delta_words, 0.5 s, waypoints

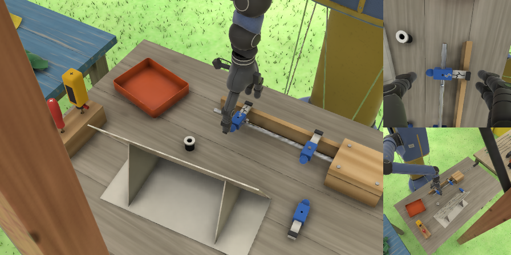R 101 947 872, 0 100 0, 53 0 85, 138, tips 0 -81 176, 15 80 178, -15 79 178. Camera 1043, -3 76 65, 100 4 0

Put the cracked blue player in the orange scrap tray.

R down 32 tipaway 0 open 1t500501500i500499500m500500500
